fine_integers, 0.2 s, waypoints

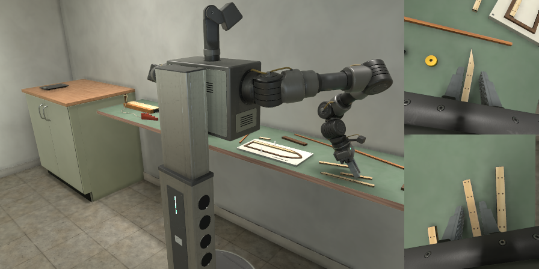R 431 -446 20, 17 -48 -86, -94 -33 -1, 28. L 447 306 55, 22 -59 -77, -93 -36 0, 28. Base. Camera -844 -924 651, 63 70 -34, 74 -68 -4
43069,-44645,1976,22526,-16047,6288,2816,44697,30629,5541,21791,-14997,7753,2782,0,0,0

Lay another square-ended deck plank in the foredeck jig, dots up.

43067,-44606,1988,22525,-16046,6289,1016,44708,30648,5516,21789,-14996,7755,2782,1,0,2
